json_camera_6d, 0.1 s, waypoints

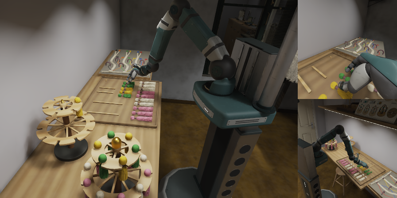R -140 -124 1329, -65 69 33, -15 -54 83, 21, tips 15 22 124, 15 71 125, 6 43 74. Base. Camera 658, 6 -86 -51
{"arm": {"position": [-0.140, -0.124, 1.329], "rotation": [-0.745, -0.487, -0.456, -0.153, -0.541, 0.827], "gripper": 0.021, "thumb": [0.015, 0.022, 0.124], "index": [0.015, 0.071, 0.125], "middle": [0.006, 0.043, 0.074]}, "base": [0.000, 0.000, 0.000]}

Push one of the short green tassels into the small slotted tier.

{"arm": {"position": [-0.106, -0.130, 1.355], "rotation": [-0.799, -0.453, -0.395, -0.122, -0.522, 0.844], "gripper": 0.021, "thumb": [0.015, 0.021, 0.124], "index": [0.015, 0.071, 0.125], "middle": [0.006, 0.044, 0.073]}, "base": [0.000, 0.000, 0.001]}
